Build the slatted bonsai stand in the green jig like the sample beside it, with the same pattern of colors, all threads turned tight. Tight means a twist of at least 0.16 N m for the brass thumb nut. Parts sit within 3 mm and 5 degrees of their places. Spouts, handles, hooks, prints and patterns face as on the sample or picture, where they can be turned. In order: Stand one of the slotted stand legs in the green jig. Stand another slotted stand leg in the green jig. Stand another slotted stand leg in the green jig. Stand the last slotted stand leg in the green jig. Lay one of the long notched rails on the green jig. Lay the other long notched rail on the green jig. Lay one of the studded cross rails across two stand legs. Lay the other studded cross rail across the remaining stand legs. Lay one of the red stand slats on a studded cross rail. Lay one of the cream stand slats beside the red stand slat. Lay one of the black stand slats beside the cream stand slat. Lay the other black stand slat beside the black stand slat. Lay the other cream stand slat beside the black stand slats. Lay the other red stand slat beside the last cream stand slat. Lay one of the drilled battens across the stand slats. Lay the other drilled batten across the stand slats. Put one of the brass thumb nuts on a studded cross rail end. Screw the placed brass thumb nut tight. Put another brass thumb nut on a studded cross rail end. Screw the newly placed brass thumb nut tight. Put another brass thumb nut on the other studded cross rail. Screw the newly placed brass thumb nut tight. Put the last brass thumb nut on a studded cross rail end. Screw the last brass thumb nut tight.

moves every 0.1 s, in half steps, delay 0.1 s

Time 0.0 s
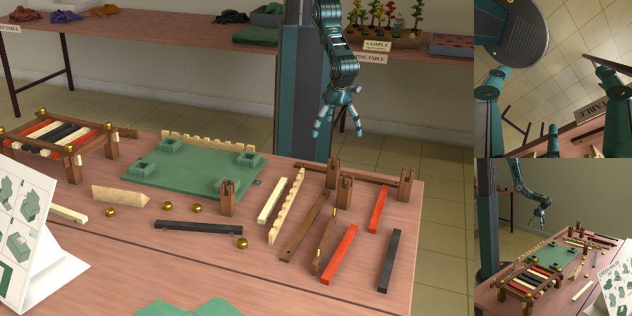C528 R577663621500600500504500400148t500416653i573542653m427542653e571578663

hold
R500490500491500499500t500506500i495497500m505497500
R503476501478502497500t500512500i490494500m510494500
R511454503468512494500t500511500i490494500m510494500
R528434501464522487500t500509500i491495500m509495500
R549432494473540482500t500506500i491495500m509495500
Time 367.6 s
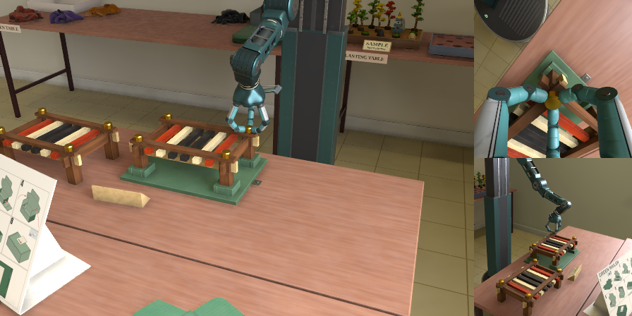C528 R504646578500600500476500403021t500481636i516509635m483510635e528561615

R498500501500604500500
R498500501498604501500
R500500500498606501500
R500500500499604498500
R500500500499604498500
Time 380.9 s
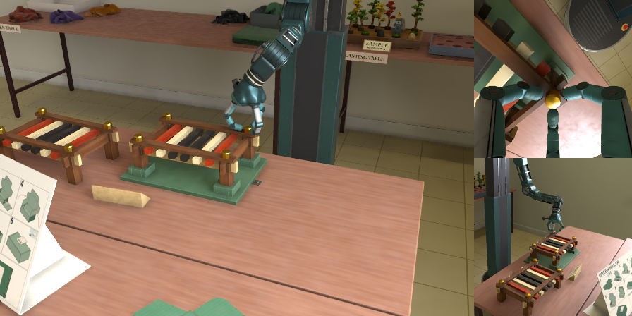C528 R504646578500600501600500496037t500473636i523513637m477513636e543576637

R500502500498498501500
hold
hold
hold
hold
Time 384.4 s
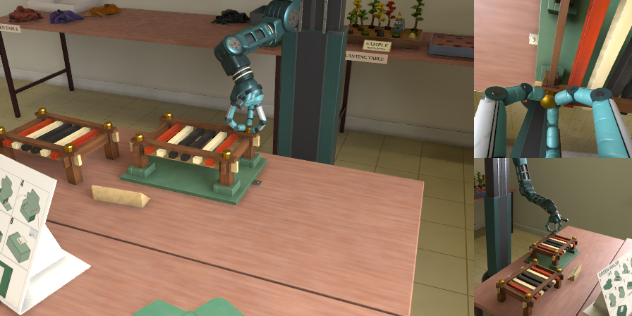C528 R503645578500600501437499577020t500478637i512507634m483510636e533576641

R509506501499604503500t500522481i482488484m524483475
R508506499499606503500i481488483m524483475
R506506498499602503500t500521483i480487483m523483476
R504504499499596503500i478486481m523483476
R502504499499566503500i478486479m523483476
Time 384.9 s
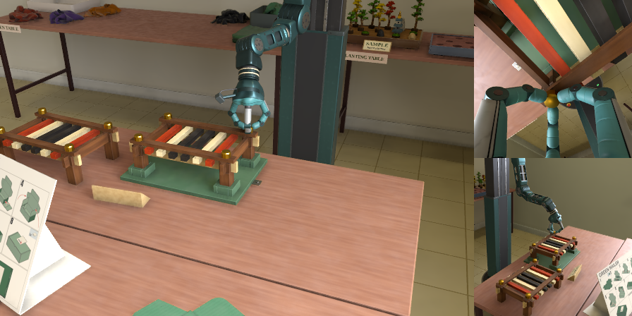C528 R504645578501600501523499597020t500481635i515509637m484509636e543579650

R502506499499530503500t500519485i477485478m523483476
Ri476485477m523483477
Ri476485477m523483477
R499500498500500500500i476485476m523483477
Ri476484476m523483477
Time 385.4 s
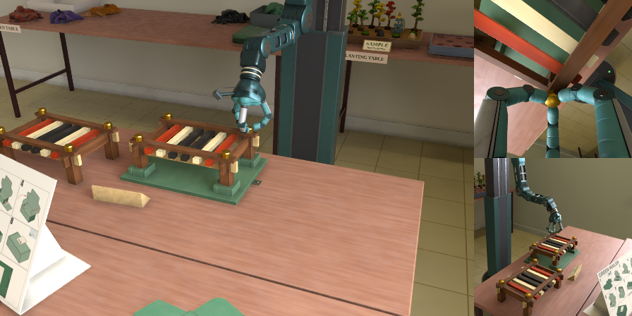C528 R504645578501600500534500594021t500482635i516509637m484509635e544579650

Ri476484476m523484477
Rt500518486i476484476m523484477
Ri475484476m523484477
R500500500500500500500i475484476m523484478
Ri475484476m523484478
Ri475484475m523484477
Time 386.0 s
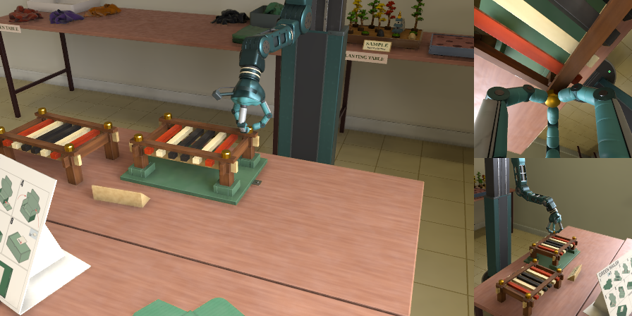C528 R504645578502600500534499594020t500482635i516509637m484509636e544579650

Ri475484475m523484477
Rt500511492i483489487m515489488
Rt500502499i496498499m503498499
Rt500499500i501500500m499500500
Rt500498500m499501500
Rt500497500i502501500m498501500
Rt500497500i502501500m498501500
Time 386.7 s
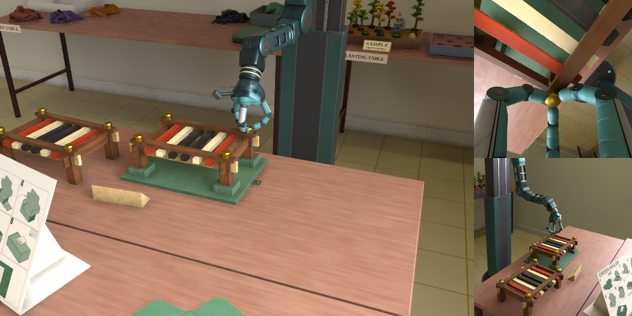C528 R504645578501600500534500594023t500480635i517510638m483510636e544579650

Rt500494500i507504499m494504500
Rt500495501i507504499
R500500500i504503499m497502500
hold
Ri499500500
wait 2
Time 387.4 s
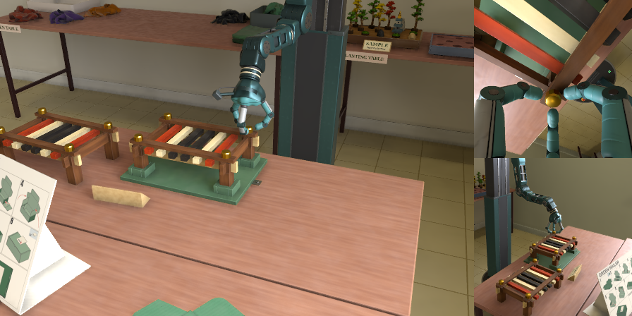C528 R504645578501600500534500594037t500473636i523513637m477513636e544579650

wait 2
R501478504501502502500t500498500i501501500m498501501
R504454507t500493502i506504502m493504503
R510430516501502502500t500490507i511506510m489507510
R515418527t500486514i510506512m490506512
R517420532i509505511m491505511
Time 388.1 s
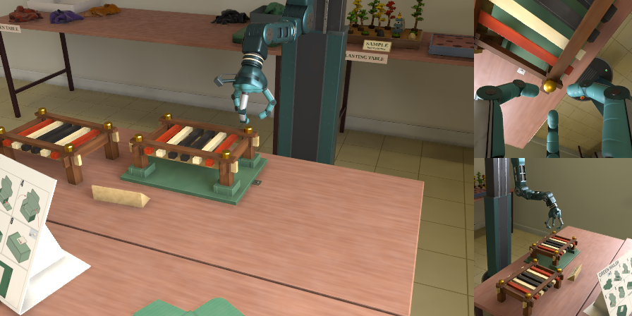C528 R506631581499600500536500593059t500462644i533519645m467519645e546580654

R516430530t500494507
R512446523
R510464516
R504482507
hold
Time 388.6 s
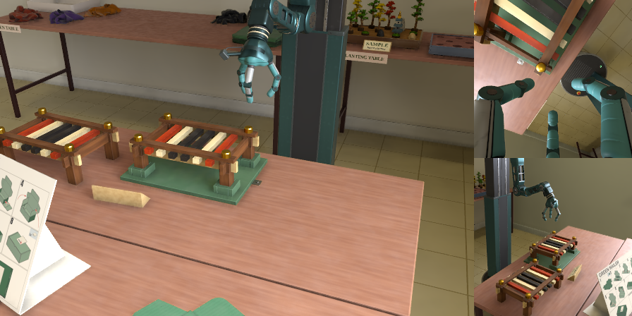C528 R509619587499600500536500593071t500457651i538522651m462522651e548580657

hold
hold
R500500500
hold
hold
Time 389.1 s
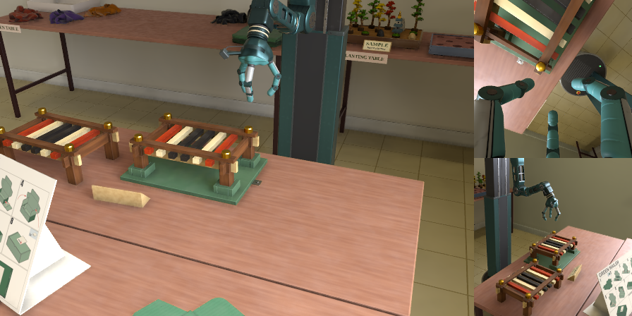C528 R509619587500600501536500593071t500457651i538522651m462522651e548580657

hold
hold
hold
hold
hold
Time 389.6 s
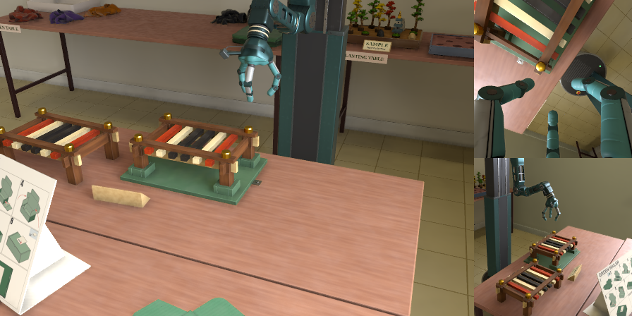C528 R509619587500600501536500593071t500457651i538522651m462522651e548580657

done
